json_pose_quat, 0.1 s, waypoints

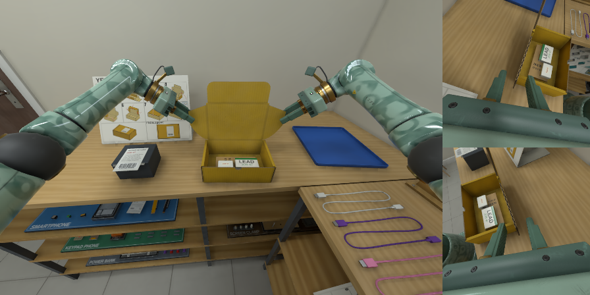R 702 -223 176, 15 74 -66, 98 -17 4, 36. L 704 112 177, 15 -74 -66, -99 -16 -4, 36. Base. Head 0 37. Camera 210 0 411, 80 0 -60, 0 -100 0
{"right": {"position": [0.702, -0.223, 0.176], "rotation": [0.252, -0.693, -0.591, -0.326], "gripper": 0.036}, "left": {"position": [0.704, 0.112, 0.177], "rotation": [0.254, 0.687, -0.597, 0.326], "gripper": 0.036}, "base": [0.000, 0.000, 0.000], "head": [0.001, 0.649]}

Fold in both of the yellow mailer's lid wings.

{"right": {"position": [0.702, -0.210, 0.163], "rotation": [0.267, -0.693, -0.594, -0.310]}, "left": {"position": [0.703, 0.098, 0.164], "rotation": [0.270, 0.688, -0.599, 0.309]}, "base": [-0.001, 0.000, -0.001], "head": [-0.009, 0.649]}
